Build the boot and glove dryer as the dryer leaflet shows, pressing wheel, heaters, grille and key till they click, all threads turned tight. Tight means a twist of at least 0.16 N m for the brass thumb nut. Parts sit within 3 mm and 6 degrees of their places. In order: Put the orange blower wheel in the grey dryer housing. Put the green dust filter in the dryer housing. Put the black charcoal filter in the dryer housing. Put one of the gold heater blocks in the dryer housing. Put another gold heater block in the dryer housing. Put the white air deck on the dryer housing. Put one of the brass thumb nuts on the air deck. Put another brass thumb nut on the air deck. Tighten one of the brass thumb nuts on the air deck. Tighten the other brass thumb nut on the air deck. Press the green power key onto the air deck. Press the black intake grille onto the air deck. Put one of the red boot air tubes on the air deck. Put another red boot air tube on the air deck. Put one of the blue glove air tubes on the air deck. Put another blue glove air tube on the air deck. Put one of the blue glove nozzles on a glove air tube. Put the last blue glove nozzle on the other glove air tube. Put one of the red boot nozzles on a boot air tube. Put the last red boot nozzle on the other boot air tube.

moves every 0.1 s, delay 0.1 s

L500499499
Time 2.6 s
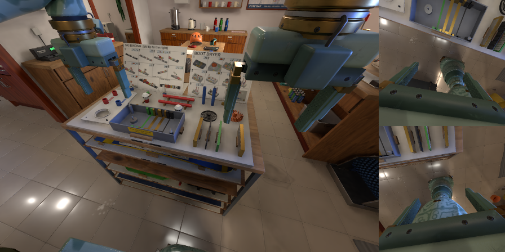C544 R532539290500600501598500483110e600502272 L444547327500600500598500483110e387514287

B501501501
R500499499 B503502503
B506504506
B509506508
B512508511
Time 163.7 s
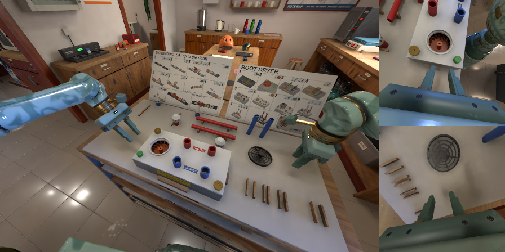C544 R594601308501600500551500586035e632547247 L447596332551583479462500407031e378549283

hold
L500502500
L500500499
hold
B500500501
B498500511
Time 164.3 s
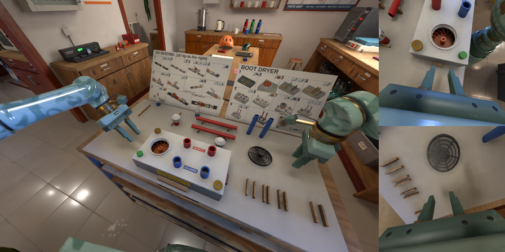C544 R594601308501600500551500586035e632547247 L447598333551584480462501407031e378550283

B495500527
B493499543
B491499553
B491499555
B492499549
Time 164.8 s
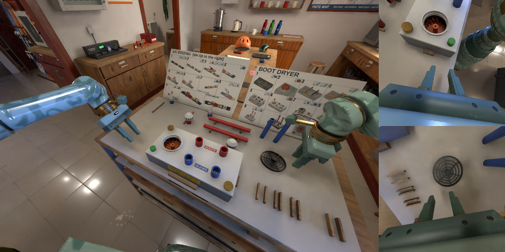C544 R594601308501600500551500586035e631547249 L447598333551584480462501407031e377550280

B494500535
B497500517
hold
hold
hold
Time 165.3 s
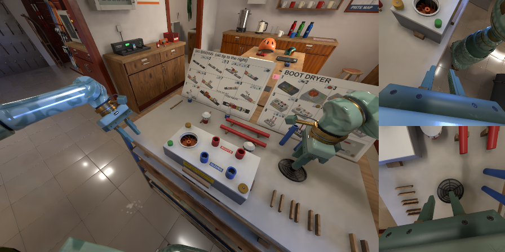C544 R594601308501600500551500586035e632547247 L447598333551584480462501407031e378550283

hold
R500499499500496500500
R501500500500491500500
R501501500500486500500
R501501500500481500500
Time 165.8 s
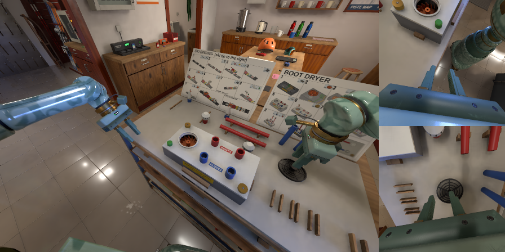C544 R594601308501600500543500590035e632547247 L447598333551584480462501407031e378550283

R502500500500477500500
R502500500500475500500
R501501500500474500500
R501501500500473500500
R502501500500473500500
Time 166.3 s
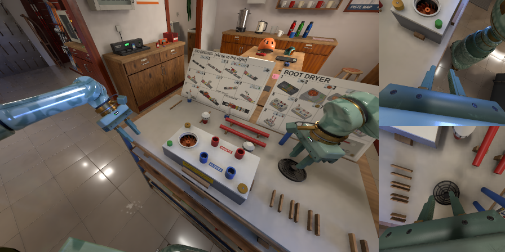C544 R595602309501600500497500600035e632546247 L447598333551584480462501407031e378550283

R502501500500473500500
R502501500500474500500
R502501500500474500500
R502501500500473501500
R502501500500473501500
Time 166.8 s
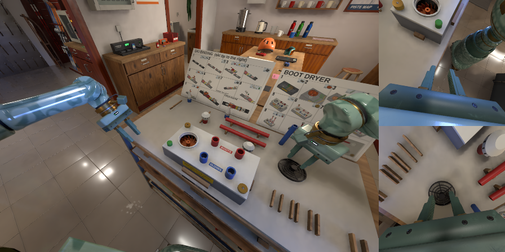C544 R596602309501600500448501585035e633545246 L447598333551584480462501407031e378550283

R502501500501474500500
R502500500501474500500
R502500500500473500500
R502501500500473500500
R502501500500474500500
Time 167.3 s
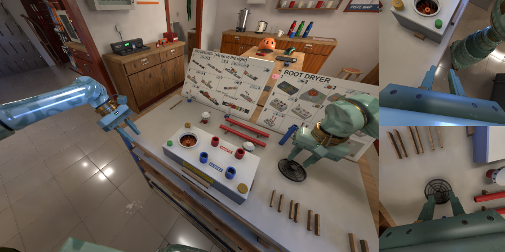C544 R597603309500600500410500544035e633543246 L447598333551584480462501407031e378550283

R502501500500474500500
R502501500500473500500
R502501500500473500500e500494500
R502501500501474500500
R502501500501474500500
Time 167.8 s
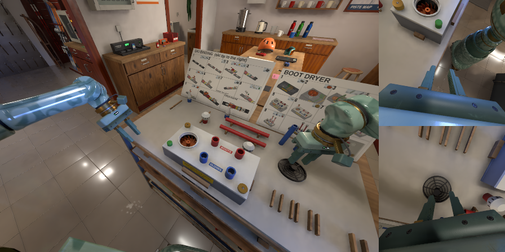C544 R599604310501600500400501499035e633542246 L447599333551584480462501407031e378550283

R502501500500473500500
R502500500500473500500
R502501500500474500500
R502501500500474500500
R502501500500473500500
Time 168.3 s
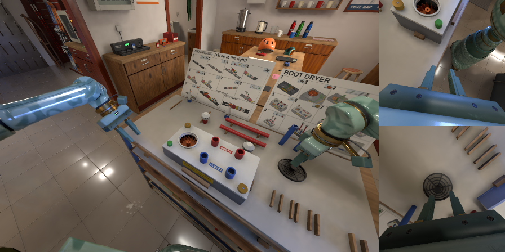C544 R600605310501600500414501450035e633541246 L447599333551584480462501407031e378550283

R502501500500473500500
R502501501500474500500
R502500500500474500500
R502501500500473500500
R502501500500473500500
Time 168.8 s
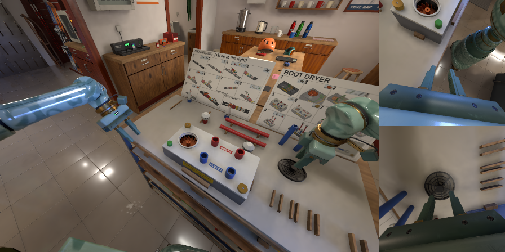C544 R601606310501600500450500413035e633540246 L447599333551584480462501407031e378550283

R501500500500473500500
R501501500500474500500
R502502500500474500500
R502501500500473500500
R502502500500474500500
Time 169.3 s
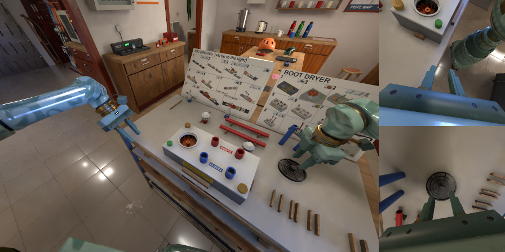C544 R602607310501600500499500400035e633539246 L447599333551584480462501407031e378550283

R502503500500475500500
R502503500500478500500
R501504500500483500500e500496500
R500507500500489500500
R500508500500494500500
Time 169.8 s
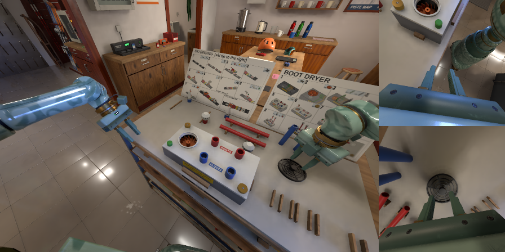C544 R603609311501600500539500408035e633538247 L447599333551584480462501407031e378550283

R500505500
hold
hold
R500505499501500500500
R500510498
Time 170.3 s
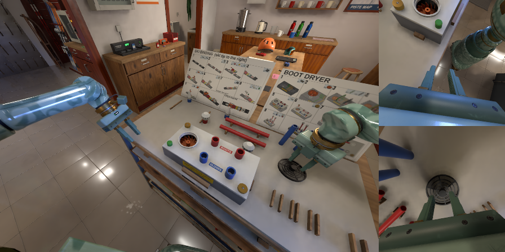C544 R603611311501600500542500409035e633539247 L447599333551584480462501407031e378550283

R501511498
R501510499
R500510499
R500508500
R500504500
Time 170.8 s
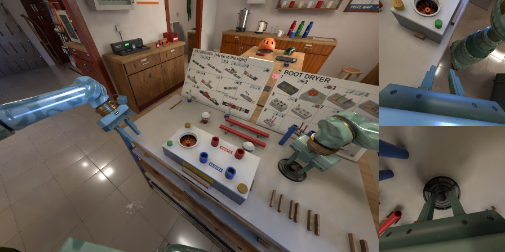C544 R603617310501600501542500409035e632541247 L447599333551584480462501407031e378550283

hold
hold
R500500499500500501465
hold
hold
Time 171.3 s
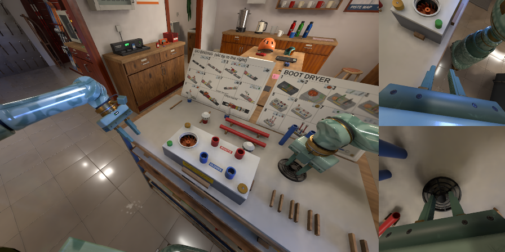C544 R603618310500600501542501409019e633542247 L447599333551584480462501407031e378550283

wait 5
R500498500
R500493500
R500485500
R500475499
R499466499
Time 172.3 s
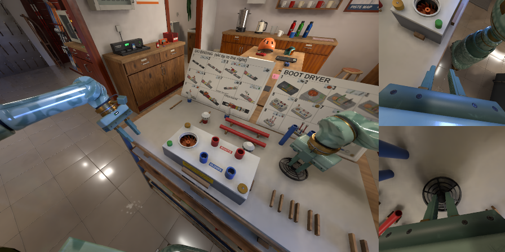C544 R603613310500600501542501409019e633539246 L447599333551584480462501407031e378550283

R497458500
R494454501500499499500
R481458504500497499500
R467467507499495500500
R457481510499494500500
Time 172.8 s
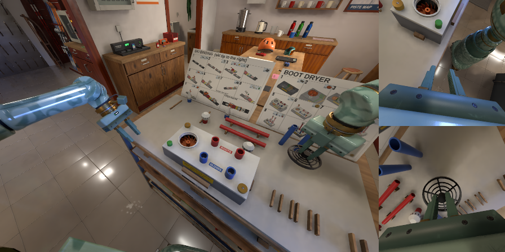C544 R597591312501600501545501411019e631531249 L447598333551584480462501407031e378550283

R452492512500493500500
R450498512500493501500
R449499512500493501500
R450500512501493500500
R450500512501492501500
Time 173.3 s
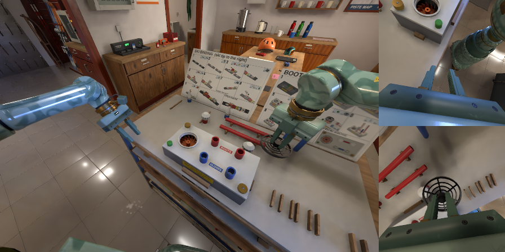C544 R570587318501600501556500417019e618528268 L447599333551584480462501407031e378550283

R450500512500492501500
R449499513500493501500
R449499512501493500500
R450500512501492500500
R451500512501492501500
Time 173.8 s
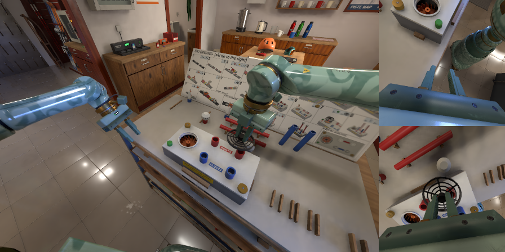C544 R541587325501600501568500427019e598527284 L447599333551584480462501407031e378550283

R450499512501493501500
R450499512500493500500
R450500512500493500500
R451502513501493501500
R454505512501493501500
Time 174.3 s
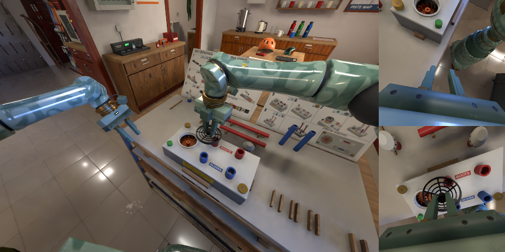C544 R513587332501600501578500437019e571528293 L447599333551584480462501407031e378550283

R466512508501495501500
R479518506501497500500
R491518504
R498514501
R501507500
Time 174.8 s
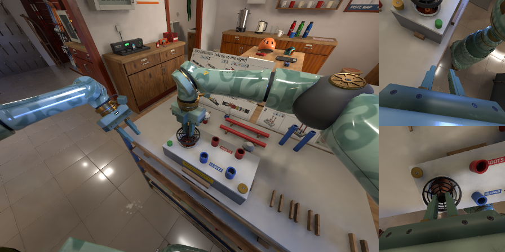C544 R499595335501600501582500442019e559533295 L447599333551584480462501407031e378550283

hold
hold
R500500499
hold
R500502499
R500504499500500501500
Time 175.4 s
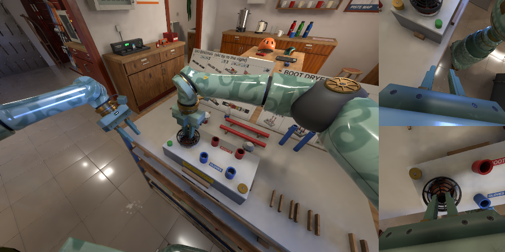C544 R499597335500600501582501442019e560534295 L447599333551584480462501407031e378550283

R500505499
R501505500
R501505500
R500504500
R500504500
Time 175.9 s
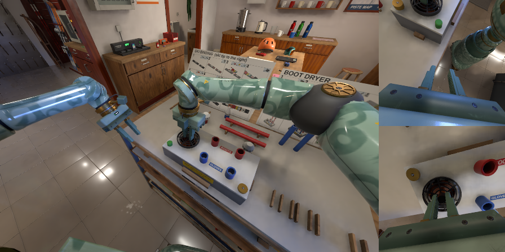C544 R500600335500600501582501442019e560536295 L447599333551584480462501407031e378550283

R500505499
R500505499
hold
hold
R500505499
R500507499
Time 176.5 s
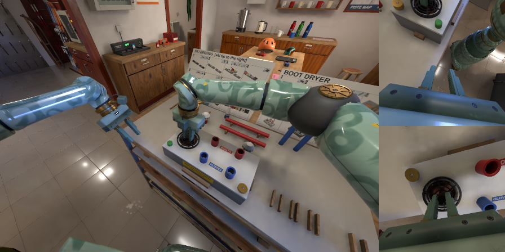C544 R500601335500600501582501442019e560536295 L447599333551584480462501407031e378550283

R501509500
R501511500
R501512500
R501513500
hold
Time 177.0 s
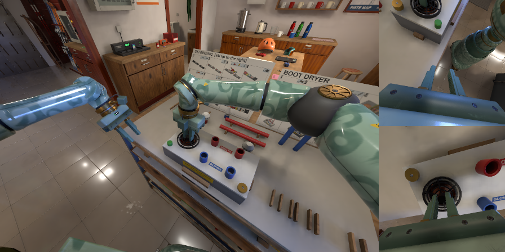C544 R500601336499600502581502442019e560537296 L447599333551584480462501407031e378550284

hold
R500509499
R500506499
R500504499
R500502499
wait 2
R500501499
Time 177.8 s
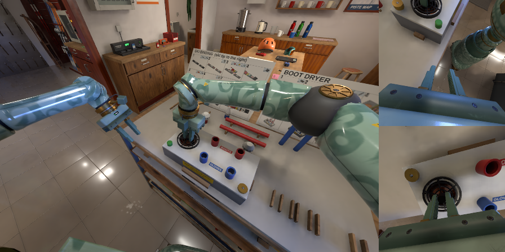C544 R500601335500600502581501442019e560536295 L447598333551584480462501407031e378550283

R500500499
R500499499
R500498499
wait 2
R500499499499499500512
hold
R500500500500500499500
hold
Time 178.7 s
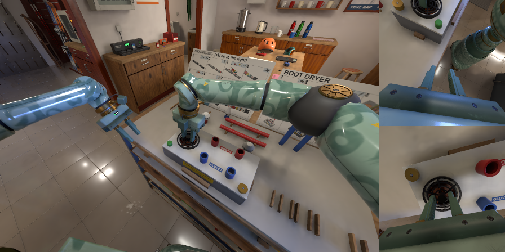C544 R500601335500600501582501443031e560536295 L447598333551584480462501407031e378550283

R501500499500500500500
R501498499
R500492499
R501485500500501500500
R507482501499505502500
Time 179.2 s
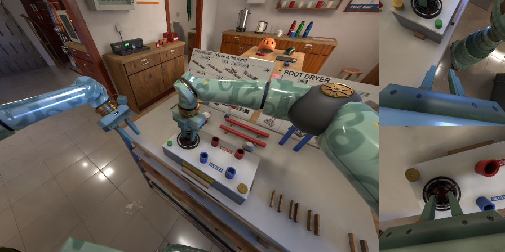C544 R500598335500600501581501442031e560534295 L447599333551584480462501407031e378550283

R515482502497511504500
R524487504495517505500
R530493506494521507500
R532496506494523508500
R533497507494524508500
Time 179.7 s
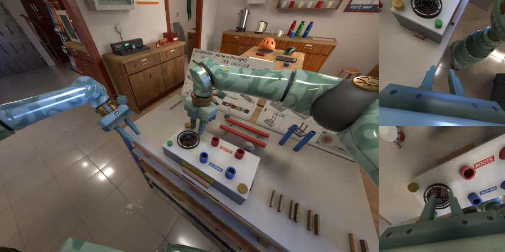C544 R511592338489599495561503421031e575534293 L447599333551584480462501407031e378550283

R532497508495524509500
R532498508496524509500
R533497508497524509500e535515488
R533497508497524510500
R533497509498524510500
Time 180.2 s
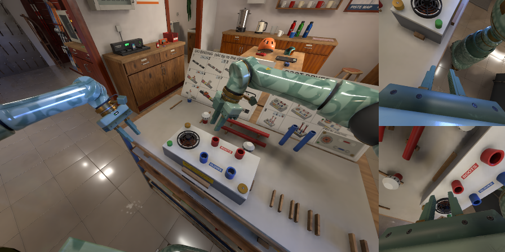C544 R530590342469595497518503402031e595541287 L447598333551584480462501407031e378550283

R532496509500523510500
R533496510501523509500
R534497510501524509500
R533498511502524510500
R533500511503523510500
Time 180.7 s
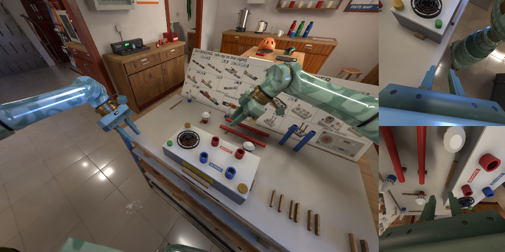C544 R548589348454587515472502404031e611548276 L447598333551584480462501407031e378550283

R532512510503522509500
R527525508503519507500
R516531505502511504500
R506530502501504501500
R501524500
